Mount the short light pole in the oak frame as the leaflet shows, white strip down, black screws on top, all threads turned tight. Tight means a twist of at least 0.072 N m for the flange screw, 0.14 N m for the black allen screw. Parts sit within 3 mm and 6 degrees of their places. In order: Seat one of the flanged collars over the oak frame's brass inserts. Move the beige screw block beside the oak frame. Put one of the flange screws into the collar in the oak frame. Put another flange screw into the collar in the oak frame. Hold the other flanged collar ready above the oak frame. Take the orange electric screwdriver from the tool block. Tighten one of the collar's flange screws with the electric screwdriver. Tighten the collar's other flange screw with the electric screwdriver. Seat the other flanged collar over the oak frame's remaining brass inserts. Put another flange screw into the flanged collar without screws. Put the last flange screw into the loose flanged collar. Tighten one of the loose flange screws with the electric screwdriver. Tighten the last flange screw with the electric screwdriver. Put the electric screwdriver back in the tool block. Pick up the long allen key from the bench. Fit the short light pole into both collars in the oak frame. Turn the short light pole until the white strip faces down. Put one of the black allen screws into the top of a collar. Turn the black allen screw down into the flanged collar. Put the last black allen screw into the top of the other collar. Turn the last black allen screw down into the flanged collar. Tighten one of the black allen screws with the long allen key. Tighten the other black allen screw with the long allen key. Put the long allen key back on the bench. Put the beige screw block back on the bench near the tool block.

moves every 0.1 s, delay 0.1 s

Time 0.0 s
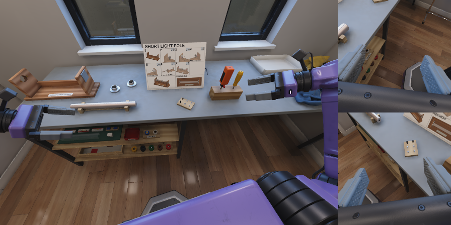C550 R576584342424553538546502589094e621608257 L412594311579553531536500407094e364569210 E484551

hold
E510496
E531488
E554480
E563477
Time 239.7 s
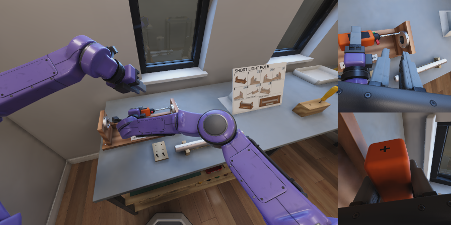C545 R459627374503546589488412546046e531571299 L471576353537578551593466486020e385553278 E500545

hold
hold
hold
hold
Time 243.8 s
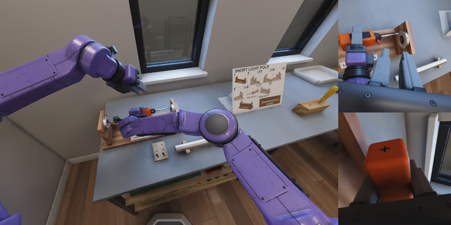C545 R460628374503547588487413547046e532570299 L471576353537578551593466486020e385553278 E500545

R506498503500501500500
R505499502497501499500
R504499501495501499500
R503500501494501498500
R501500501495501498500
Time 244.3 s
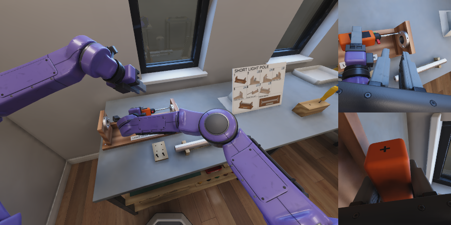C545 R460628374503551586486415551046e532570299 L471576353537578551593466486020e385553278 E500545

R499500500
R496499499 L500500499
R494499498
R494499498
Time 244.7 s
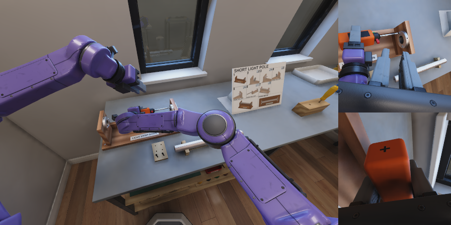C545 R458628374505554584486417555046e529571298 L470576353536578551593466486020e384553278 E500545

hold
hold
hold
hold
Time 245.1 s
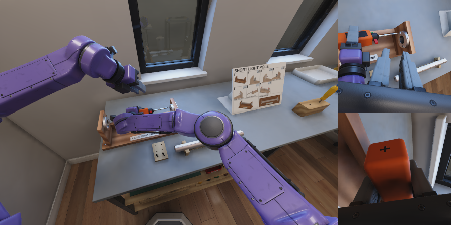C545 R457628373505554584485417554046e528571297 L470576353537578551593466486020e384554278 E500545

R501499499
R501496495 L498503500501501501500
R501493490 L493508501503501503500
R503491479501499500500e510488503 L483518502506502507500
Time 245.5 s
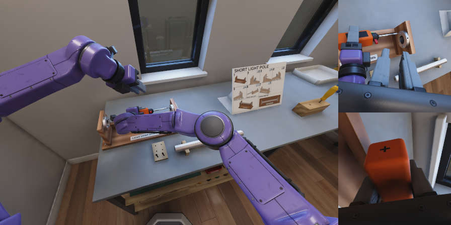C545 R457628373505554584486417554046e529571298 L470576353536578551593466485020e384554277 E500545

R506491467501498500500e515486505 L472528503510503512500
R511498458502497499500 L464535504513504515500
R517509453503495498500 L462538505514505517500
R522517451503494498500e519485503 L466534504512504515500
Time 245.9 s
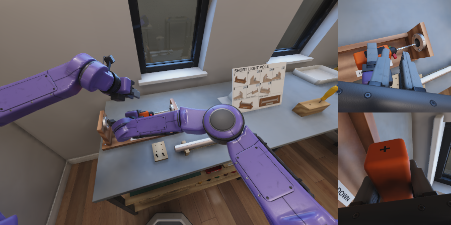C545 R459625362503553585484417553046e534565299 L461585354528576559596481479020e378558273 E500545

R526522450503493498500e518490503 L475526503509503511500
R528521452504493499500e516494503 L486515502506502507500
R529517458505495500500 L494506501
R531505471506499503500
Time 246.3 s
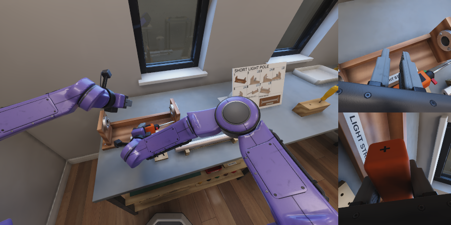C545 R468632344496549587478415547046e541561300 L451596356520571567596499473020e373563267 E500545

R535488486507503508500e520486500 L500500499
R539473502509508512500e528483500
R542461512510511515500e534481498
R544456517511513517500e537481496
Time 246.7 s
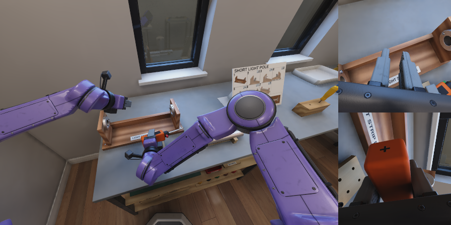C545 R480630337494540591486409539046e548556300 L450596356520571568596500472020e373563267 E500545

R544453518511513518500
R544453520511514517500
R545454520510514516500e537483489
R547457519506512512500e542485486
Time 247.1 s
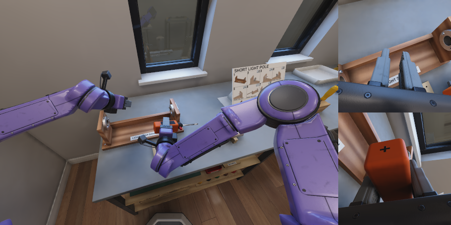C545 R496613343501527596513404527046e562548297 L450596356520571568596500473020e373563267 E500545

R549462518500510505500e548484482
R551468518491508496500e551484476
R553474516482505488500e552487471
R553478515477503484500e549491470
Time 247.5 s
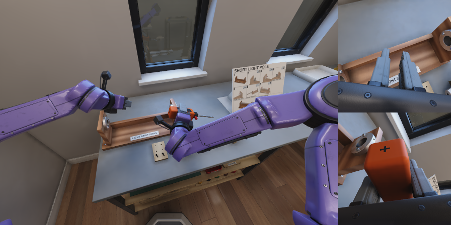C545 R514599350512527596524406523046e580542291 L450596356520571568596500473020e373563267 E500545

R551480514476502483500e540494472
R544485511479501484500e527497479
R532487509484501488500
R519492504490500492500
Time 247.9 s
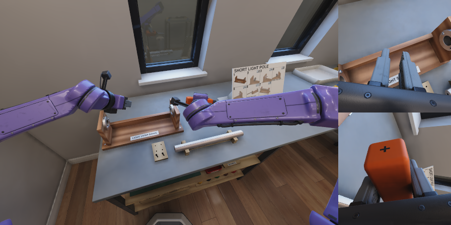C545 R533592355523550584506414550046e595540280 L450596356520571568596500473020e373563267 E500545

R508495501
hold
hold
hold
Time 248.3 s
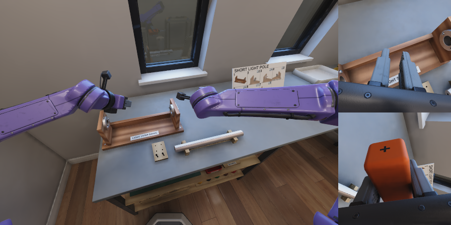C545 R538590356527556579501418558046e598539278 L450596356520571568596500473020e373563267 E500545

hold
B500500497
B499500491
B499500483
B499500475
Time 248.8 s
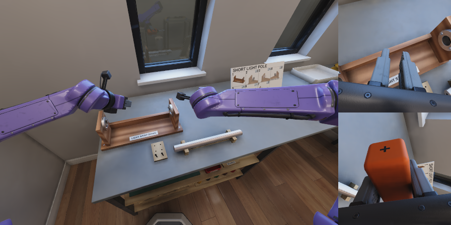C545 R538590356527555579501418557046e597539279 L450596356520571568596500473020e373563266 E500545

R502499499 L502499500 B499500468
B498500462
B497500457
R501499500500501500500 B497500451
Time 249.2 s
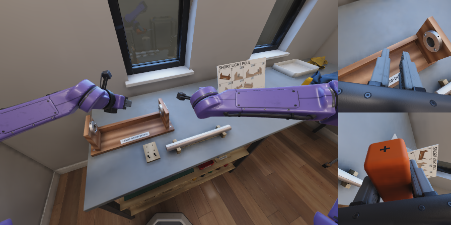C545 R539590356527555579501418557046e597539280 L450596356520571568596500473020e372563265 E500545

B497500445
L501500499 B497500439
B496500434
B496500430
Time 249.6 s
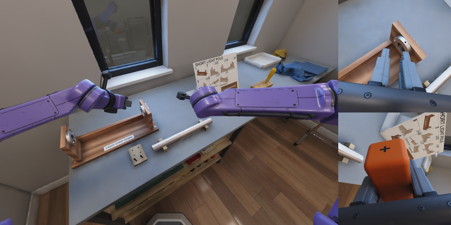C545 R539590356527556579501418557046e596539281 L451596356520571568596500473020e372563264 E500545

L501499499 B496500426
B496500423
R500499499 B495500419
L500500500 B495500417
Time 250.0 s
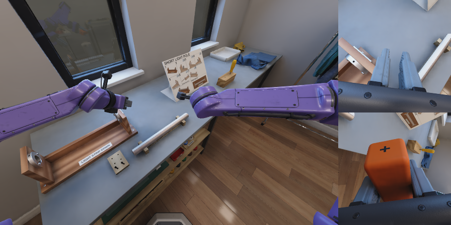C545 R539590356527556579501418557046e596539281 L451596356520571568596500473020e372563264 E500545

R501498498 B495500415
B495500414
B495500413
B495500413
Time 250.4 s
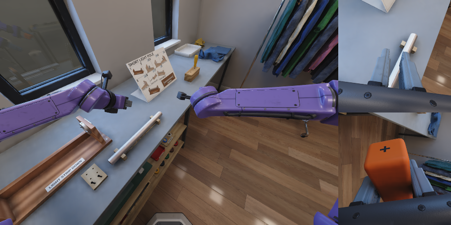C545 R539590356527556579501418557046e596539281 L451596356519571568596500473020e372563264 E500545

B495500413
B495500414
B495500416
B495500419
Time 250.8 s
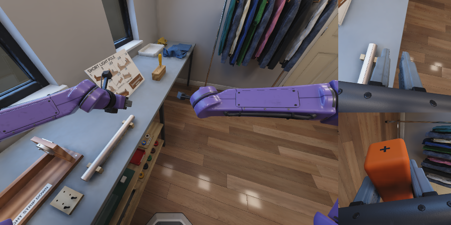C545 R539590356527556579501418557046e596539281 L451596356519571568596500473020e372563264 E500545

B496500421
B496500424
B496500428
B496500433
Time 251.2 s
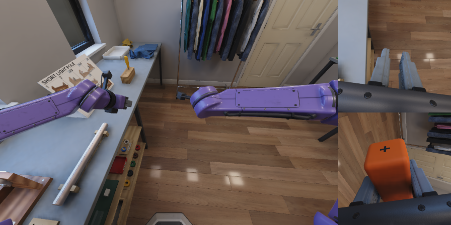C545 R539590356527556579501418557046e596539281 L451596356519571568596500473020e372563265 E500545

R499499499 B496500438
L499499499 B496500444
B497500449
B498500455
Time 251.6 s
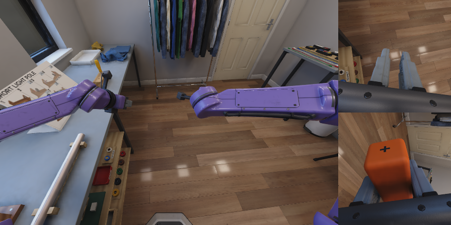C545 R539590356527556579501418557046e596539280 L451596356519571568596500473020e372563266 E500545

R499499500 B498500461
L499500500 B498500468
R498498499 B498500475
B498500482
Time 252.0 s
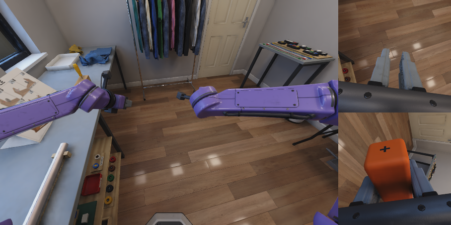C545 R539590356527556579501418557046e597539279 L450596356519571568596500473020e373563266 E500545

L499500499 B499500489
R498499500 L498500499 B500500495
L499500499 B503500499
B509500500
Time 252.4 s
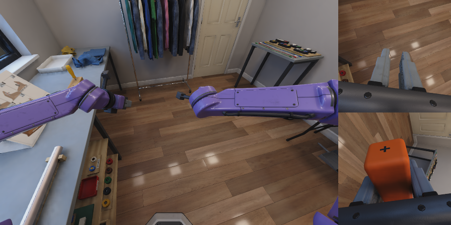C545 R538590357527556579501418557046e597539278 L450596356519571568596500473020e373563267 E500545

B516500501
B523500502
B529500502
B535500502
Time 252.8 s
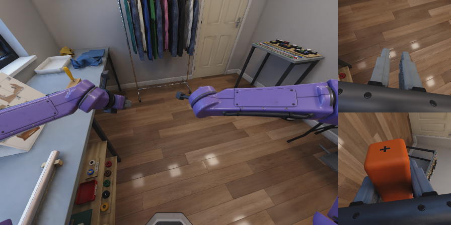C545 R538590357527555579501418557046e597539277 L450596356519571568596500473020e373563266 E500545

B541500501
B546500501
B551500501
B556500500
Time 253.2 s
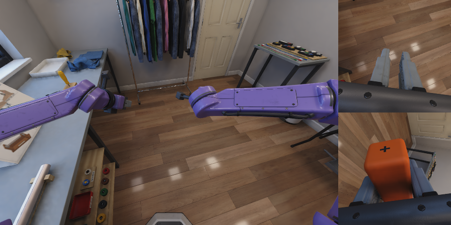C545 R538590357527555579501418557046e597539276 L450596356519571568596500473020e373563265 E500545

B561500500
B564500499
B567500499
B570500499
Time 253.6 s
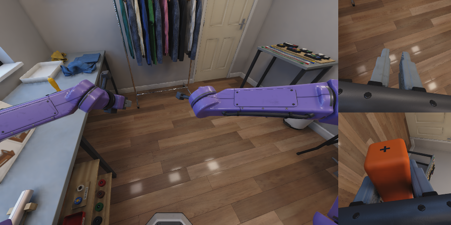C545 R538590357527556579501418557046e597539275 L450596356519571568596500473020e373563264 E500545

B572500500
B573500500
B574500499
B575500499
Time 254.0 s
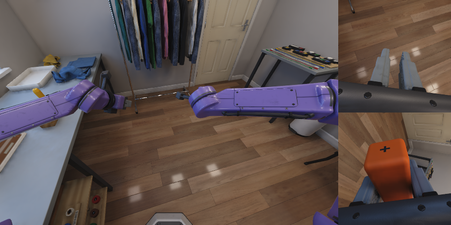C545 R538590357527556579501418557046e597539274 L450596356519571568596500473020e373563263 E500545

B575500499
B574500499
B572500499
B570500499
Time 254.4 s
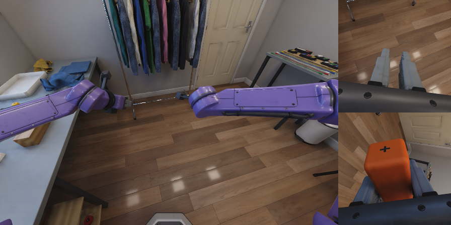C545 R538590356527556579501418557046e597539274 L450596356519571568596500473020e373563263 E500545

B567500499
B564500500
B560500500
B556500500
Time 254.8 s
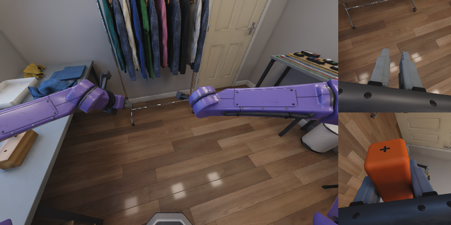C545 R538590356527556578501418558046e597539275 L450596356519571568596500473020e373563264 E500545

B552500499
B547500499
B541500499
B535500500
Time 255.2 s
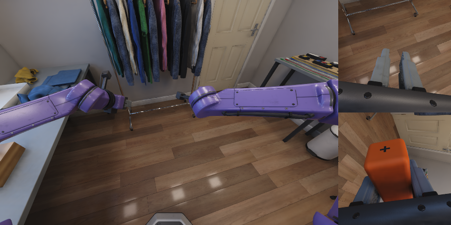C545 R538590356527556578501418558046e597539276 L450596356520571568596500473020e373563264 E500545

B529500500
B523500500
B516500500
B509500500
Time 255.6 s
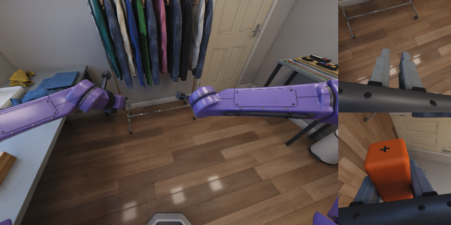C545 R538590356527556578501418558046e597539277 L450596356520571568596500473020e373563266 E500545

B504500500
B503500504
B507500511
B512500520
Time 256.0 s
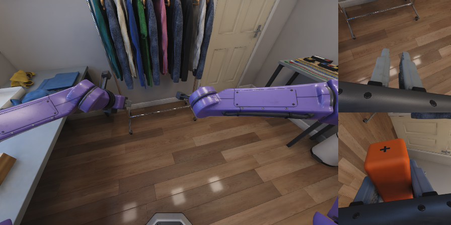C545 R538590357527555579501418557046e597539278 L450596356519571568596500473020e373563268 E500545

B517501528
R498501502 L498502502 B522501537
B526501543
R498499500 B530501549
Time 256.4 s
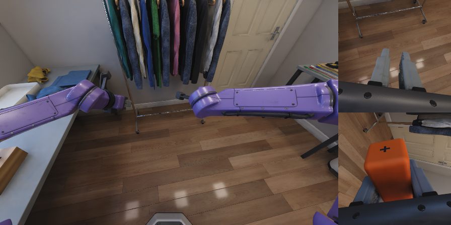C545 R538590357527556579501418557046e597539276 L450596356519571568596500473020e374563268 E500545

R500499500500499500500 L499500500 B533502556
B537502562
L498500500 B540503566
B543503570
